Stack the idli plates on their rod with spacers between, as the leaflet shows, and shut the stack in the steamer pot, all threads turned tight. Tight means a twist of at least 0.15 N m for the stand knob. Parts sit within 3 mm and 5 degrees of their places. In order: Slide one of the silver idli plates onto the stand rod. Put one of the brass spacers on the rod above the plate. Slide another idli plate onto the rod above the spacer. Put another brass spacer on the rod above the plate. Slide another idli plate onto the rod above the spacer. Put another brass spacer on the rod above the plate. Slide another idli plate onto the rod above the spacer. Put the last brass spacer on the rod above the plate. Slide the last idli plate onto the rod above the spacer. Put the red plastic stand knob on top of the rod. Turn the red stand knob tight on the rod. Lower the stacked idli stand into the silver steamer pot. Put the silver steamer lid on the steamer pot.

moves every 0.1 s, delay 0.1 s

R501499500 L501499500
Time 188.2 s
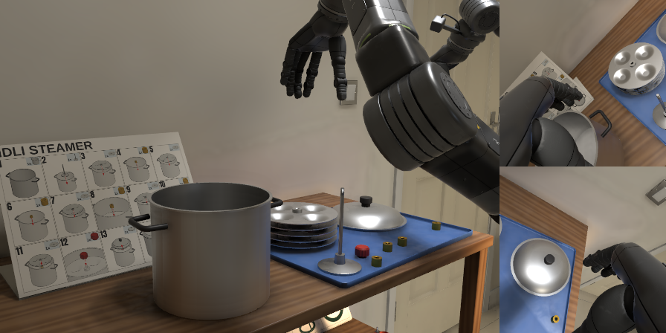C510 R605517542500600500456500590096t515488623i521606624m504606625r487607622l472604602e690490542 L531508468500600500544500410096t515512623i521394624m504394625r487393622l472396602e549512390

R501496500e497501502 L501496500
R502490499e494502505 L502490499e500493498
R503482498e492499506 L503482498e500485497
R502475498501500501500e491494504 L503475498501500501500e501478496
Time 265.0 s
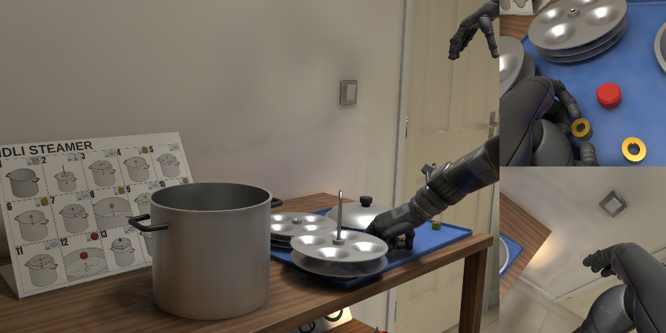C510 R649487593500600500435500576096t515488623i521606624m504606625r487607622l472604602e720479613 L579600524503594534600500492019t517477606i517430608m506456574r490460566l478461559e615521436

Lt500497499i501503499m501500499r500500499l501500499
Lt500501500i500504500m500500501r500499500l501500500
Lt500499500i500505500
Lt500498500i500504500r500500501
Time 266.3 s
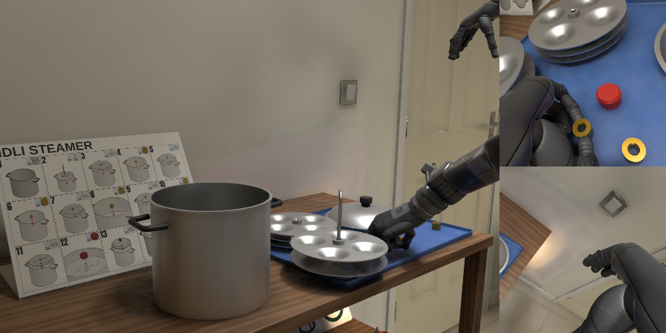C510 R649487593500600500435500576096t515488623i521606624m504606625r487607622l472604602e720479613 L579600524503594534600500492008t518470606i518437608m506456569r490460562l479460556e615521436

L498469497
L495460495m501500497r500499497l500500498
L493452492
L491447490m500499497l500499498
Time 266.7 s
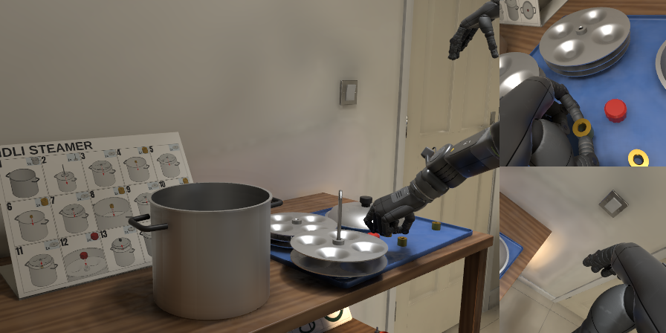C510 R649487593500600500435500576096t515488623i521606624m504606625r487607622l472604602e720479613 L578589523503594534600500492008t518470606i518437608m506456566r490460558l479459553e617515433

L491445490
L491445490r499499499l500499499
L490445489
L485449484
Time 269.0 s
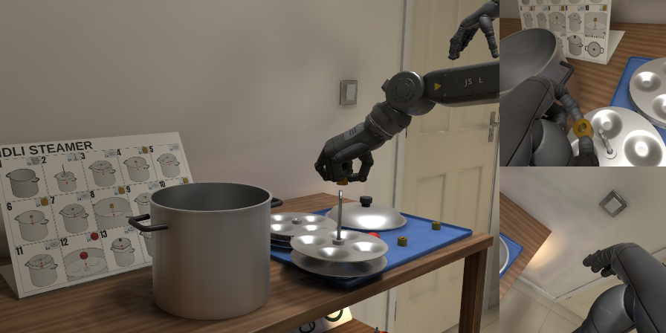C510 R649487592500600500435500576096t515488623i521606624m504606625r487607622l472604602e720479613 L545553488503594534600500492009t518470606i518437608m506455563r490457556l478458551e630497422

hold
L501501506
L502503511
L502507513
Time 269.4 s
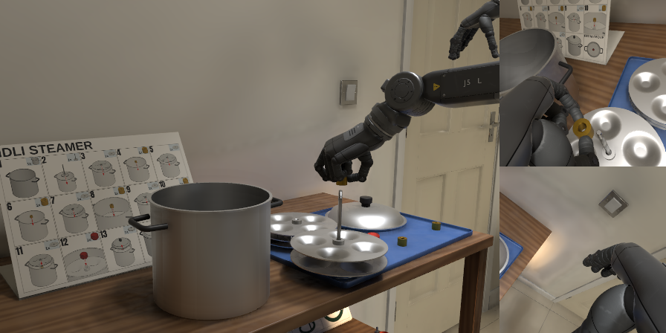C510 R649487592500600500435500576096t515488623i521606624m504606625r487607622l472604602e720479613 L545554489503594534600500492009t518470606i518437608m506455563r490457556l478458551e630498422

L501510510
L501510506
L501509502
L501512501
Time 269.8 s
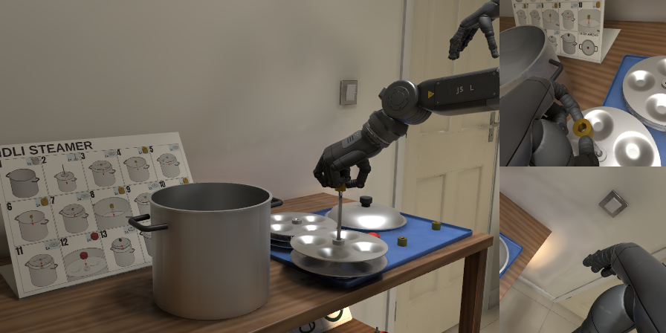C510 R649487593500600500435500576096t515488623i521606624m504606625r487607622l472604602e720479613 L545558492503594534600500492009t518470606i518437608m506455563r490457556l478458551e628499423

L501518500
L501526501
L501531500
L501534501
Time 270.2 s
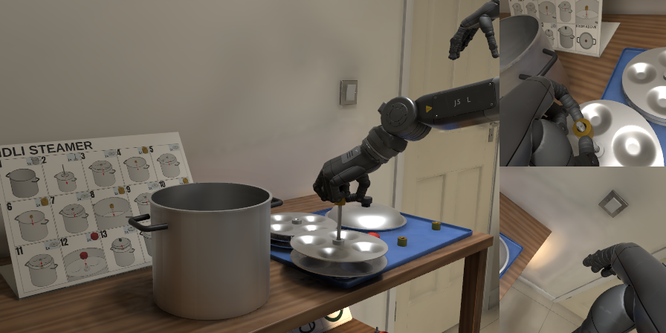C510 R649487592500600500435500576096t515488623i521606624m504606625r487607622l472604602e720479613 L545566492503594534600500492009t518470606i518437608m506455563r490457556l478458551e627501424

L501534501
L501530501
L501524500
L501516500
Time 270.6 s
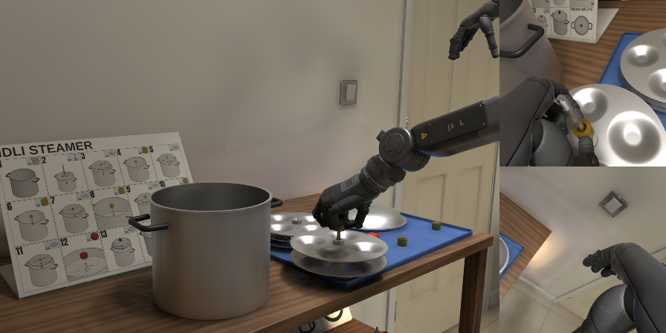C510 R649487592500600500435500576096t515488623i521606624m504606625r487607622l472604602e720479613 L545579492503594534600500492009t518470606i518437608m506455563r490457556l478458551e624504426

L501510500
L501505501
hold
hold
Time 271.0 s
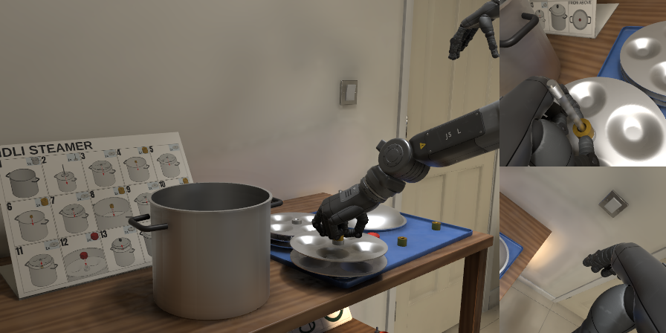C510 R649487592500600500435500576096t515488623i521606624m504606625r487607622l472604602e720479613 L545583492502594534600500492009t518470606i518437608m506455563r490457556l478458551e623505427

hold
Lt500493497i501508496
Lt500498499i500503499
Lt500501500i500499500
Lt500502500
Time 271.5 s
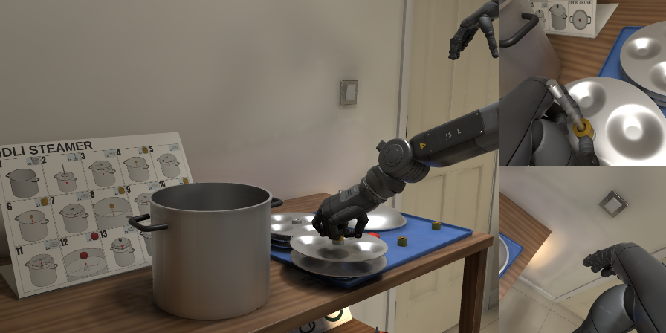C510 R649487592500600500435500576096t515488623i521606624m504606625r487607622l472604602e720479613 L545583492502594534600500492009t518470606i518437608m506455563r490457556l478458551e623505427

Lt500503500i500498500
Lt500503500i500498500
Lt500503500i500497500
Lt499501500i499497500m500501504r500501502l500501501
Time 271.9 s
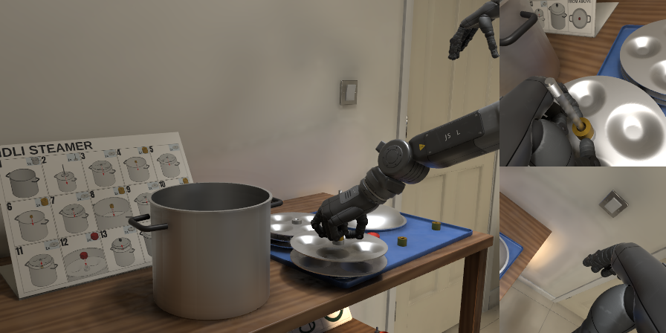C510 R648487592500600500435500576096t515488623i521606624m504606625r487607622l472604602e720479613 L545584492503594534600500492014t518474606i518434608m506455563r490457556l478458551e623506427

L501497500t499501500i499497500m500501506r500502506l501502505
L501494496t499503500i499496500m500500506r500501504l500501503
L500489491m500500506r500503504l501501505
L500480485m500500505r500502504l500501504
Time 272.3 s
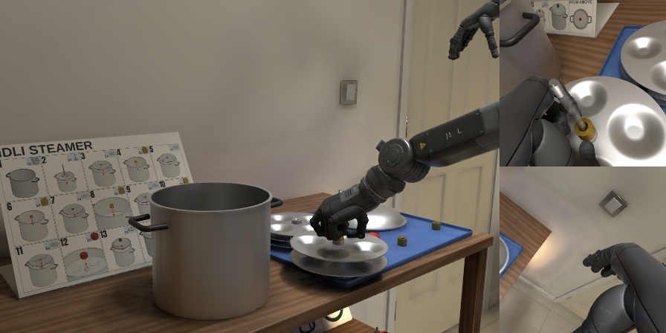C510 R649487593500600500435500576096t515488623i521606624m504606625r487607622l472604602e720479613 L545582491503594534600500492018t517476606i517430608m506456569r490459560l478460555e623505427

L499471482m500500504
L500459486m500500502r500500502
L500451493r500500502l501500501
L499447503
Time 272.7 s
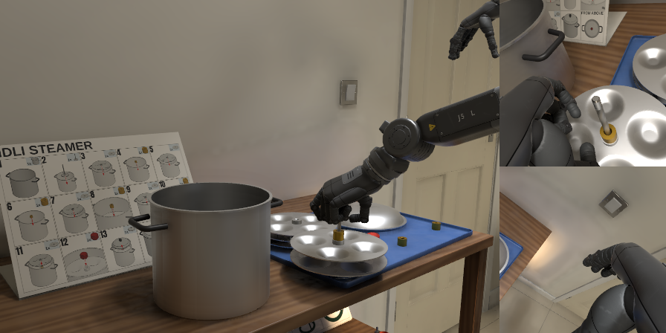C510 R649487592500600500435500576096t515488623i521606624m504606625r487607622l472604602e720479613 L544570485502594534600500492020t517477606i517429608m506456574r490461564l478461559e627499424

L497449514r500499501
L493461529r500499501
L489475542
L486490551
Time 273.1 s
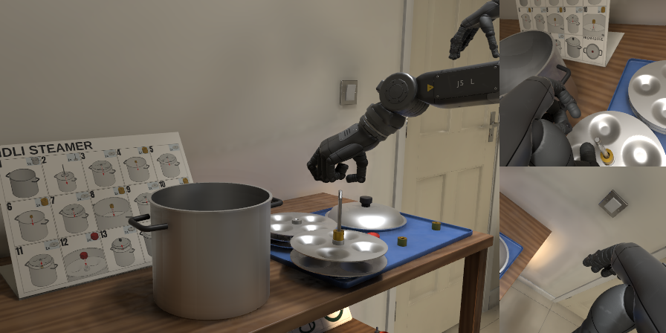C510 R649487592500600500435500576096t515488623i521606624m504606625r487607622l472604602e720479613 L542553492502594534600500492020t517477606i517429608m506456574r490460566l479461559e628498424

L484498555
L485506554
L486512553e472546542
L488520549e477537543
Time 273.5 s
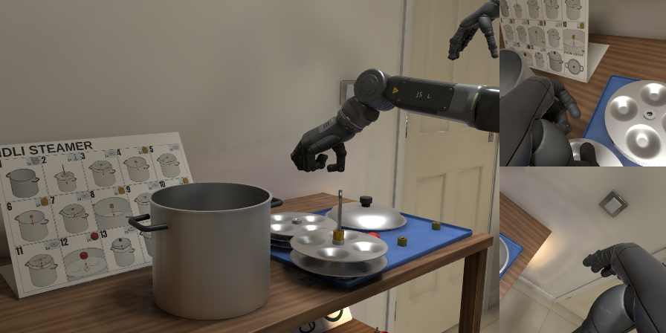C510 R648487593500600500435500576096t515488623i521606624m504606625r487607622l472604602e720479613 L536553513503594534600500492020t517477606i517429608m506456574r490460566l479461559e615516435

L489526545e483531540
L491537539
L492541533
L493541527
